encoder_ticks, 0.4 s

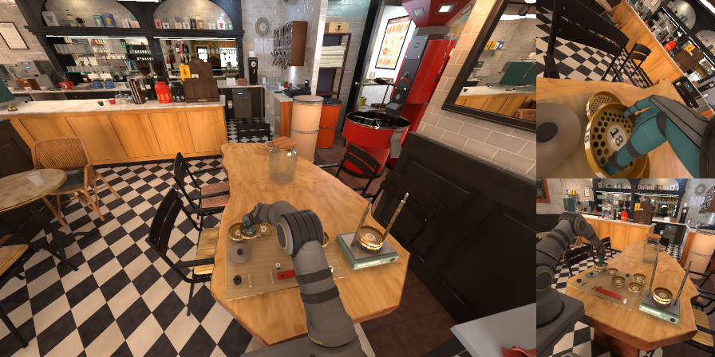R joints -4 50 4 81 29 15 -43, 629 112 95, 1 0 -100, 92 39 1, 51, tips 5 -6 104, 17 78 106, 5 37 62. Torso joints 557. Base. Camera 27 141 788, 81 -17 -56, -20 -98 0
2004,2616,2099,2971,2373,2214,1563,51,5,-6,104,17,78,106,5,37,62,557,0,0,2048

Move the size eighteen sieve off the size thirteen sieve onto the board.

2136,2522,2181,3236,2401,2025,1563,80,2,-26,93,18,97,100,5,37,62,557,0,0,2048
